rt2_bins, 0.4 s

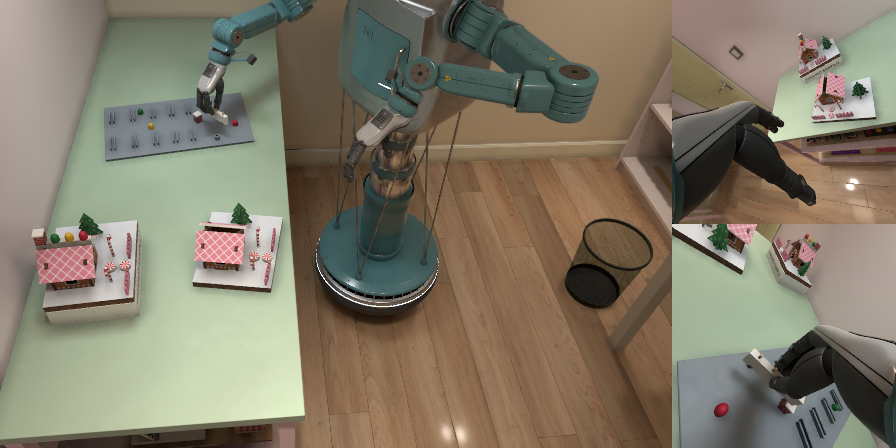R 445 -339 88, 0 0 -100, 96 27 0, 7, tips 15 34 124, 21 56 125, 5 55 125. L 412 294 313, 0 0 -100, -100 0 0, 96, tips 15 12 123, 21 -106 124, 4 -106 125. Base. Camera 1111 976 1162, -46 -50 -73, -78 63 6

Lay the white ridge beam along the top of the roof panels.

0 128 128 128 128 128 128 255 128 128 128 128 128 128 128 128 128 128 128 128 128 128 128 0 128 128 128 128 128 128 128 128 128 144 116 175
